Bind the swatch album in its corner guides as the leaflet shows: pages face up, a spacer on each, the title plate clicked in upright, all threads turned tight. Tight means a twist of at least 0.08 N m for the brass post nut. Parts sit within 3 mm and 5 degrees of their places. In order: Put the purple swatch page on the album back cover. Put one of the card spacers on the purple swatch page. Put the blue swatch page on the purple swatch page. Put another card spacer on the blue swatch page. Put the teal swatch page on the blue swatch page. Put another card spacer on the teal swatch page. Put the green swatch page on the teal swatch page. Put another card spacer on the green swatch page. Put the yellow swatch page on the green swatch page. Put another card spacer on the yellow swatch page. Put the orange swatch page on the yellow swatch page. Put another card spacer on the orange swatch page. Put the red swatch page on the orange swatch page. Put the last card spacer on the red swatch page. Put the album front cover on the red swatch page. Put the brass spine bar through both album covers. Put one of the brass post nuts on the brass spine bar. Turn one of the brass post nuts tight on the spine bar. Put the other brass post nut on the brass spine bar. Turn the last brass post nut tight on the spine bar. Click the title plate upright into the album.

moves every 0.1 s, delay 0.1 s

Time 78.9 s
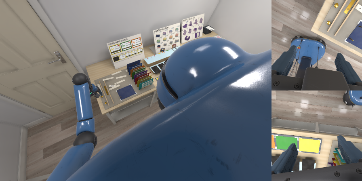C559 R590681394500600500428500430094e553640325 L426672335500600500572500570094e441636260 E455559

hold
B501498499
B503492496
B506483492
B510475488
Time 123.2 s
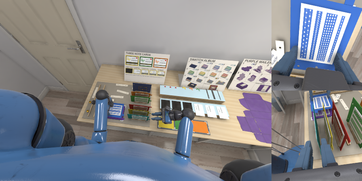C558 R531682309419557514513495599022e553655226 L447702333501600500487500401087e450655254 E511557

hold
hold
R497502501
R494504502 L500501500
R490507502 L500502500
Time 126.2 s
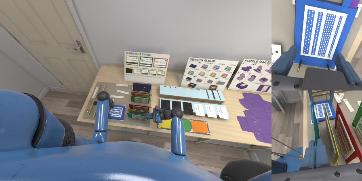C558 R517686312420558513513496599005e554655225 L448706334500600500486500401094e450655254 E511557

R500461500 L509491537500498500460
R500458501 L511497546500498500500
R500458501500500501500 L512500550500498500460
R500462500 L512504548500498500460
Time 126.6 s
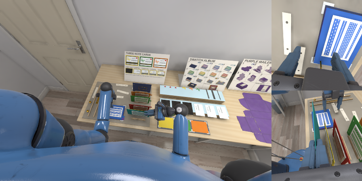C558 R517666312419557515514495599005e555655227 L453703354500600500489500401060e451653275 E511557

R500467500 L510507542500498500472
R500478499 L508512531501498500500
R500489499501500500500 L505515520
L502511511
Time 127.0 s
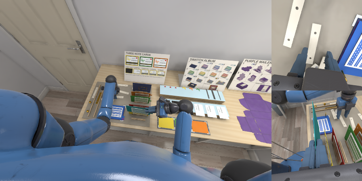C558 R517656312419557515514495599005e555655230 L456707368500600499491499400036e452650287 E511557

L501505504
L501502501
L500501500
hold
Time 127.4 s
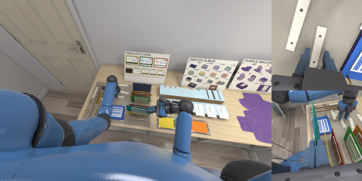C558 R517656312419557515515495599005e555655231 L457710370500600500492500400032e452649290 E511557

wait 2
L500502500
L500504500500501500500
L499507499
L499510499500501499500
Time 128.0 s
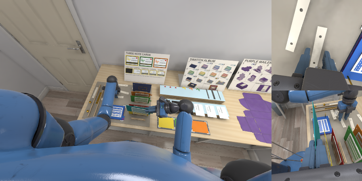C558 R517656312419557515515495599005e555655231 L457711370500600500491500400032e452649290 E511557

L500510500
L500507500
L500504500
L500502500
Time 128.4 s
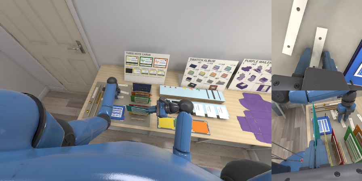C558 R517656312419557515515495599005e555655231 L456715370501600500490500401032e452649290 E511557

hold
hold
L500500499500500500468
hold
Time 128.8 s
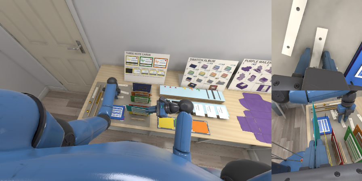C558 R517656312419557515515494599005e555655231 L456715370500600500490500401032e452649291 E511557

hold
hold
hold
hold
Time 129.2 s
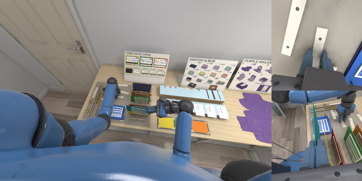C558 R517656312419557515515494599005e555655231 L456715370500600500490500401021e452649290 E511557

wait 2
L500497500
L500493499
L497485496500497500500
L495477491500494501500
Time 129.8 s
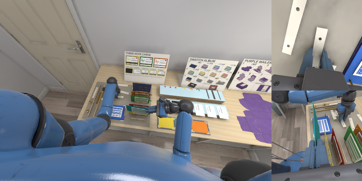C558 R517656312419557515515495599005e555655231 L456712369500600500492500400021e452649289 E511557

L492474486500490501500
L490475482500486500500
L490483483499484500500
L492492485499483500500
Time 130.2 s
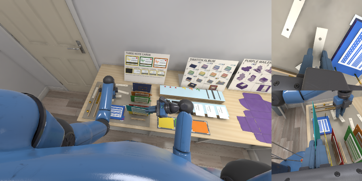C558 R517656312419557515515495599005e555655231 L452702363500600501508501400021e451651284 E511557

L492498486500482500500
L492500487500481500500
L493500487499481500500
L493499487500482500500
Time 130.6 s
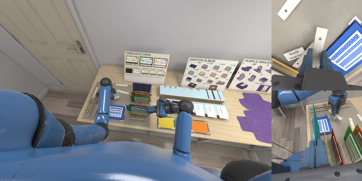C558 R517656312419557515515495599005e555655231 L449701357500600500536500407021e450653278 E511557

L493500486500482500500
L493500487500481500500
L492500487500482500500
L492500487499482501500
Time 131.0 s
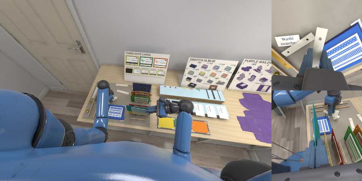C558 R517656312419557515515495599005e555655231 L446701351500600500561500421021e449654273 E511557

L493500487499482501500
L493500487500482500500
L492500486500481500500
L493500486500481500500
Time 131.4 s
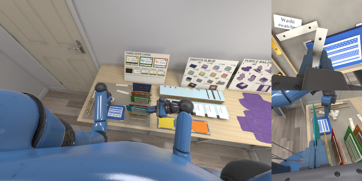C558 R517656312419557515515495599005e555655231 L442701344500600500583500444021e449655266 E511557

L493500487500482500500
L492500487500482500500
L493500487500482500500
L493501487500483500500
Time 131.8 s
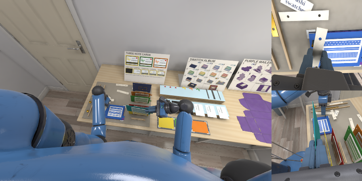C558 R517656312419557515515495599005e555655231 L439701339500600500594500467021e449655262 E511557

L494502489500486500500
L495502491500490500500
L497502494500495500500
L499502497
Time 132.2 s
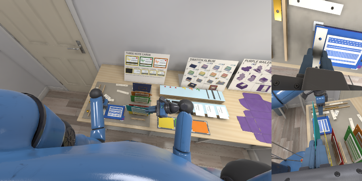C558 R517656312419557515515494599005e555655231 L436702335500600500599500485021e450655257 E511557

hold
hold
L500501500500499500500
hold
L499502499
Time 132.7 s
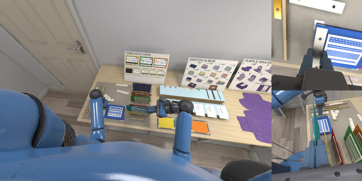C558 R517656312419557515515495599005e555655231 L436703334500600500599500486021e450655257 E511557

L499503499
L500505500
L500508500
L500512500
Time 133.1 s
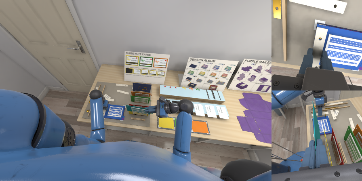C558 R517656312419557515515494599005e555655231 L436705334500600500599500486021e450655256 E511557

L500515500
L500515500
L500513500
L500509500
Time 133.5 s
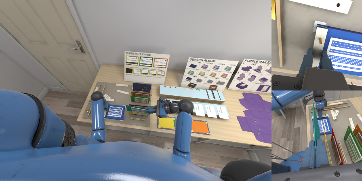C558 R517656312419557515515495599005e555655231 L436711334500600500599500486021e450655256 E511557

L500505500
hold
L500501499500499500510
L500501499500499500506
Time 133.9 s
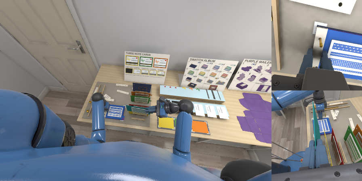C558 R517656312419557515515494599005e555655231 L436713334500600500599500486021e450655256 E511557

hold
hold
hold
hold
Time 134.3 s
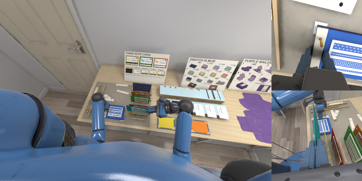C558 R517656312419557515515494599005e555655231 L436713334500600500599500487031e450655256 E511557

hold
hold
R498500503497501501500 L500495500
R497501508494502502500 L500489500
R495503514490503503500 L501481501500502500500
